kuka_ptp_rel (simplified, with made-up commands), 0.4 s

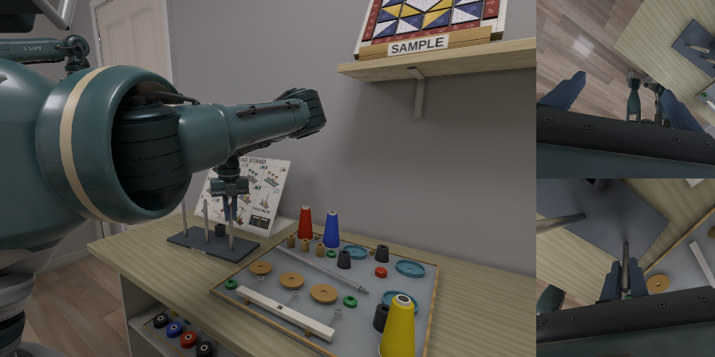R joints 101 34 -114 93 -82 71 28, 494 -164 930, 1 1 -100, 46 -89 0, 12. L joints 136 41 -118 72 -60 104 -154, 495 308 1230, 0 0 -100, 0 -100 0, 110. Torso joints 412. Base. Camera -224 -430 1217, 96 20 -22, 20 -98 -1

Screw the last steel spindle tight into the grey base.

R: PTP_REL {A1 1.37, A2 -0.58, A3 -2.30, A4 -0.24, A5 1.49, A6 -1.72, A7 47.37}
R: GRIP(0.0)
L: PTP_REL {A1 -0.16, A2 -0.22, A3 -0.01, A4 -0.36, A5 0.02, A6 0.03, A7 -0.15}
